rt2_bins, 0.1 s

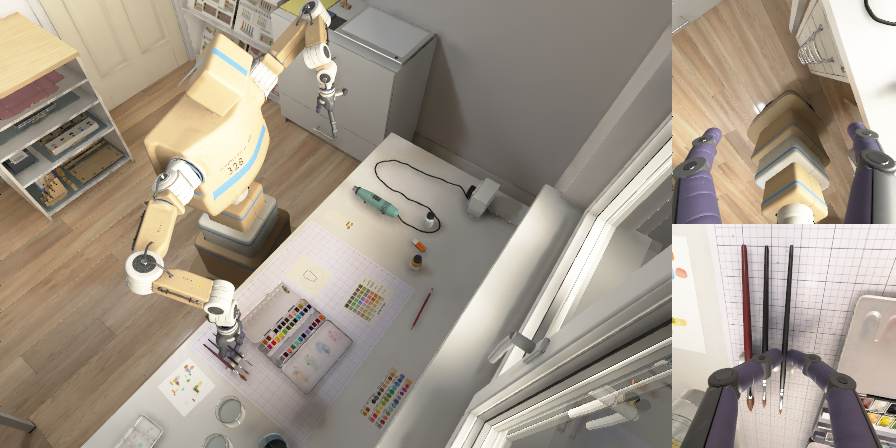R 344 -565 27, 4 -16 -99, 24 96 -14, 2, tips 0 -9 146, 0 9 146. L 264 344 176, 0 0 -100, 77 -64 0, 126, tips 0 75 146, 0 -74 147. Base. Camera 775 -842 1406, -19 51 -84, 92 39 2

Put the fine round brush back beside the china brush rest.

0 128 128 126 127 128 128 255 128 128 128 128 128 128 128 128 128 128 128 128 0 128 128 128 128 128 128 128 128 128
